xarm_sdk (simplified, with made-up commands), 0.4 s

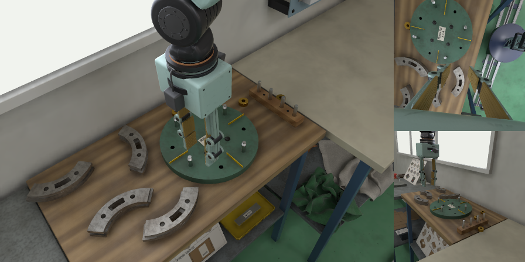R 259 -600 997, -2 0 -100, -6 100 0, 59. Base. Camera 554 -224 1585, -41 -53 -74, -76 65 -5
arm.set_servo_cartesian([259.1, -599.8, 996.7, 179.9, -1.4, -176.6])
arm.set_gripper_position(284)
base.move(0.0, 0.0, 0.0)

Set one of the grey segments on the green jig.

arm.set_servo_cartesian([350.2, -576.8, 940.9, 180.3, 0.0, -175.2])
base.move(-0.2, 0.0, 0.0)
